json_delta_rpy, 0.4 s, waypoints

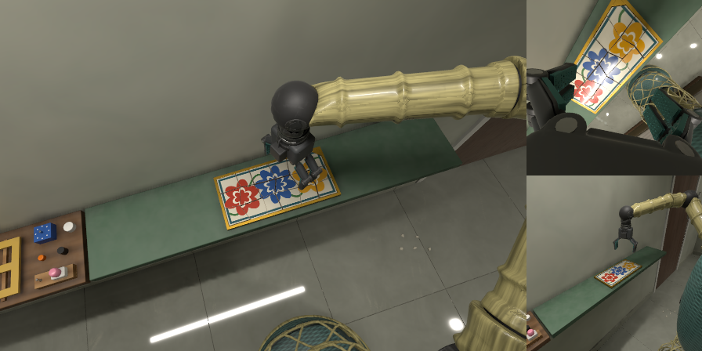R 613 -127 178, 0 0 -100, -96 -28 0, 112. Base. Camera 320 42 856, 39 -13 -91, -39 -92 -4

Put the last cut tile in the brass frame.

{"arm": {"position": {"x": -3.8, "y": -5.5, "z": 18.2}, "rotation": {"roll": -0.3, "pitch": 0.5, "yaw": 12.7}}, "base": {"forward": 0.0, "left": 0.1, "turn_left": 0.0}}
